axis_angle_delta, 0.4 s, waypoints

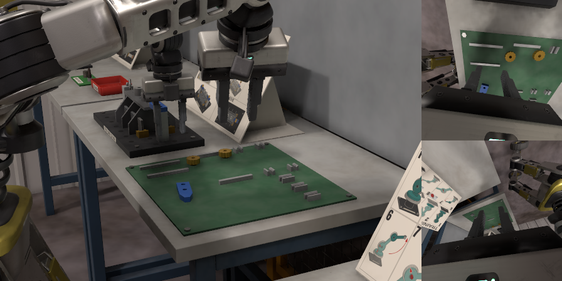R 399 -279 1128, -4 40 -92, -100 -8 1, 30. L 312 306 927, 0 0 -100, 99 16 0, 43. Base. Camera 294 -1198 1395, 7 95 -32, 100 -8 -4

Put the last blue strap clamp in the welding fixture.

right position: 0.0 0.0 0.0
left position: 2.1 -14.8 -5.3; rotation: -0.06 0.00 -1.00 5.4
base: 0.0 0.0 0.0
